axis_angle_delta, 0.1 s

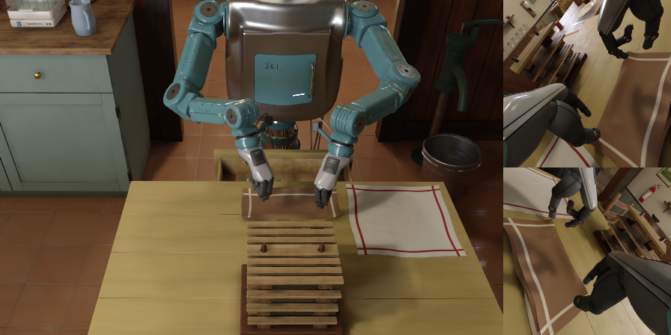R 621 -89 866, -12 -7 -99, 89 44 -14, 16, tips 15 25 124, 15 68 125, 6 44 74. L 648 84 866, -16 8 -98, -87 45 18, 16, tips 15 -25 124, 15 -69 125, 6 -43 74. Base. Camera 1661 -116 1779, -78 0 -62, 0 100 0

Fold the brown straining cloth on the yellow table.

right position: -0.8 0.6 0.1; rotation: 0.08 -0.39 0.92 7.6; gripper: 1.6; thumb: 0.0 0.0 0.0; index: 0.0 0.0 0.0
left position: -0.1 -0.5 0.1; rotation: -0.24 -0.30 -0.92 7.6; gripper: 1.6; thumb: 0.0 0.1 0.0; index: 0.0 0.0 0.0; middle: 0.0 0.0 0.0
